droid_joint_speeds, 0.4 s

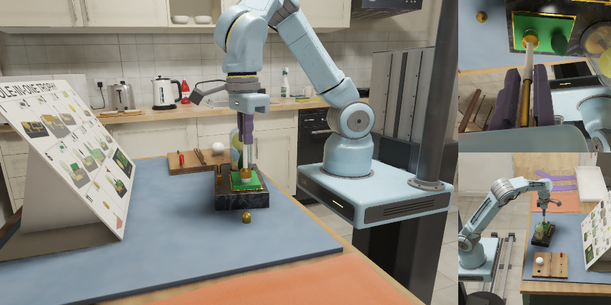R joints 15 33 61 102 -52 75 -149, 484 214 152, 0 1 -100, 6 -100 -1, 17. Torso joints 493. Base. Camera 669 757 279, -26 -93 -27, -96 28 -4

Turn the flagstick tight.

[0.07, 0.12, 0.19, -0.02, -0.20, 0.12, -0.72, 0.77, 0.000, 0.000, 0.000, 0.000]
